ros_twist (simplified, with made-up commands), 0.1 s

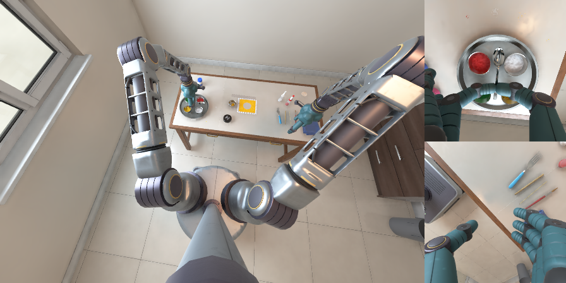R 600 -541 928, 0 0 -100, 76 -64 0, 96, tips 0 -63 232, 37 60 234, 0 61 235, -37 60 235. L 784 277 824, 4 -7 -100, -100 -8 -3, 0, tips 0 15 208, 37 -154 214, 0 -9 210, -37 -155 214. Camera 34 6 1870, 35 5 -93, 14 -99 0

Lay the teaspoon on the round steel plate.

right_twist: {linear: {x: 0.000, y: 0.000, z: 0.000}, angular: {x: 0.00, y: 0.00, z: 0.00}}
right_gripper: {position: 0.096}
right_thumb: {thumb_x: 0.000, thumb_y: 0.000, thumb_z: 0.000}
right_index: {index_x: 0.000, index_y: 0.000, index_z: 0.000}
right_middle: {middle_x: 0.000, middle_y: 0.000, middle_z: 0.000}
right_ring: {ring_x: 0.000, ring_y: 0.000, ring_z: 0.000}
left_twist: {linear: {x: 0.008, y: 0.003, z: -0.091}, angular: {x: 0.00, y: 0.10, z: -0.09}}
left_gripper: {position: 0.000}
left_thumb: {thumb_x: 0.000, thumb_y: 0.000, thumb_z: 0.000}
left_index: {index_x: 0.000, index_y: 0.000, index_z: 0.000}
left_middle: {middle_x: 0.000, middle_y: 0.000, middle_z: 0.000}
left_ring: {ring_x: 0.000, ring_y: 0.000, ring_z: 0.000}
